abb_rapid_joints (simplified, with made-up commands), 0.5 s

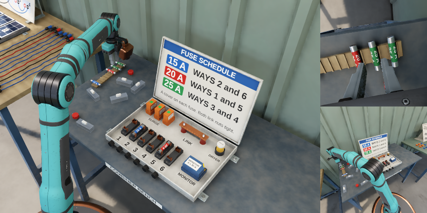R joints -7 19 81 0 81 113, 840 100 58, -1 0 -100, 96 -27 -1, 26. Camera -330 -598 1032, 67 26 -70, 35 -94 -1
MoveAbsJ [-7.3,18.7,80.6,0.1,80.7,113.0], v10, fine, tool0;
g_MoveTo 26.4;

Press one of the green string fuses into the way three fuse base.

MoveAbsJ [-7.4,18.9,80.6,0.0,80.1,113.8], v10, fine, tool0;
